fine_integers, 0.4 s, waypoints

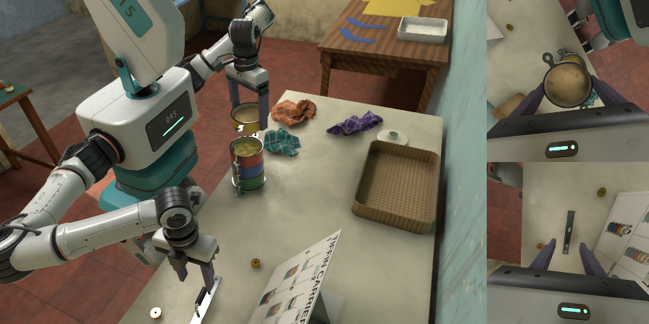R 413 -327 129, 0 0 -100, 100 10 0, 60. L 336 129 277, 1 0 -100, -93 37 -1, 111. Base. Camera 737 -621 855, -38 65 -66, 89 45 -6
41257,-32703,12900,-21123,-23243,-52,6044,33638,12917,27715,-17539,25956,-38,11145,0,0,0

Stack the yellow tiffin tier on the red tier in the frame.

41253,-32680,12904,-21129,-23251,-50,6044,31886,12859,25156,-17276,26285,41,9759,-1,4,4
